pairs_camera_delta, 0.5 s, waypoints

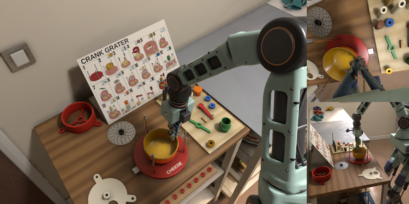R 75 122 950, -3 68 73, 80 -42 42, 2. Base. Camera 889, -5 -64 -77

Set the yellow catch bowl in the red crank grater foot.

position x=-1 y=+2 z=+4 rotation rx=-0.2 ry=-0.7 rz=+0.0 grip=-2 | base forward=+0 left=+0 turn_left=+0.0
